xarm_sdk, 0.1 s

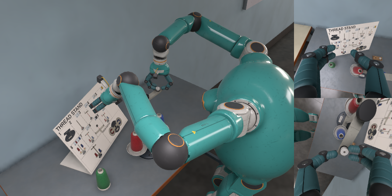R 410 17 349, 6 3 -100, 98 20 6, 24, tips 0 -21 130, 12 20 131, -12 20 131. L 541 299 432, 70 -14 -70, -20 -98 0, 38, tips 0 28 146, 12 -27 146, -12 -27 146. Base. Camera -15 952 1088, 37 -70 -61, -90 -43 -5
right.set_servo_cartesian([410.2, 16.6, 348.8, 176.4, -0.9, 101.8])
right.set_gripper_position(159)
right.move_thumb(0.0, -21.0, 129.7)
right.move_index(11.5, 19.6, 131.1)
right.move_middle(-11.5, 19.8, 130.6)
left.set_servo_cartesian([541.2, 298.9, 431.5, 179.7, -45.4, -11.1])
left.set_gripper_position(253)
left.move_thumb(0.0, 27.9, 145.6)
left.move_index(11.5, -26.7, 146.1)
left.move_middle(-11.5, -26.7, 146.3)
base.move(0.0, 0.0, 0.0)

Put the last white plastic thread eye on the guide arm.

right.set_servo_cartesian([411.0, 15.0, 366.3, 176.4, -0.8, 101.8])
right.move_thumb(0.0, -21.1, 129.8)
right.move_index(11.5, 19.7, 131.1)
right.move_middle(-11.5, 19.6, 130.5)
left.set_servo_cartesian([541.1, 298.9, 431.6, 179.7, -45.4, -11.0])
left.move_thumb(0.0, 27.9, 145.7)
left.move_index(11.5, -27.7, 146.1)
left.move_middle(-11.5, -26.9, 146.4)
